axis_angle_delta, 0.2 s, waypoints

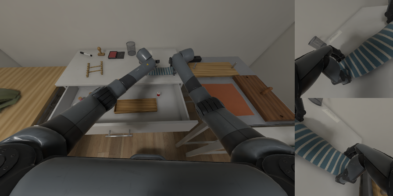R 771 -186 876, 1 -1 -100, 100 8 1, 58, tips 16 6 123, 27 81 125, 6 79 125, -13 40 67. L 760 34 876, 1 1 -100, -100 -7 -1, 52, tips 16 -11 123, 27 -80 125, 6 -80 124, -13 -41 66. Base. Head 2 55. Camera 120 3 1399, 58 2 -82, 3 -100 0

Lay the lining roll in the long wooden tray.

right position: 0.0 0.0 -0.4; rotation: -0.21 0.97 -0.14 0.3; gripper: 4.3; thumb: 0.1 1.1 0.0; index: 0.0 -0.5 0.0; middle: 0.0 -0.4 0.0; ring: 0.0 0.0 0.0
left position: 0.1 0.0 -0.5; rotation: 0.55 0.82 0.18 0.2; gripper: 3.4; thumb: 0.0 -0.4 0.0; index: 0.0 0.3 0.0; middle: 0.0 0.3 0.0; ring: 0.0 0.0 0.0
base: 0.0 0.0 0.0
